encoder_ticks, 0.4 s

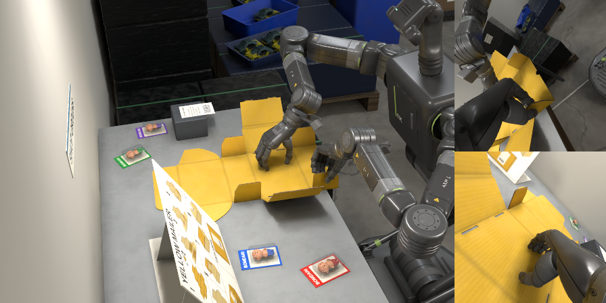R joints 105 38 -100 123 51 -74 82, 477 -80 17, 0 0 -100, 98 19 0, 55, tips 15 11 124, 21 81 125, 4 81 125, -12 83 121, -27 85 109. L joints 84 49 -71 137 76 -64 -9, 362 59 52, 28 0 -96, 2 100 0, 1, tips 15 -36 125, 21 -51 126, 4 -53 126, -13 -51 122, -28 -52 109. Torso joints 170. Base. Camera 842 1309 1085, -12 -81 -58, -98 18 -5
3240,2485,905,3452,2633,1211,2983,55,15,11,124,21,81,125,4,81,125,-12,83,121,-27,85,109,3006,2605,1236,3607,2917,1325,1947,1,15,-36,125,21,-51,126,4,-53,126,-13,-51,122,-28,-52,109,170,0,0,2048

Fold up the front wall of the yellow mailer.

3232,2481,897,3447,2633,1213,2982,58,15,11,125,22,85,126,4,84,126,-12,84,121,-28,85,109,3010,2604,1238,3605,2922,1324,1946,0,17,-57,117,21,-42,122,4,-49,123,-12,-47,121,-27,-49,109,169,0,0,2048
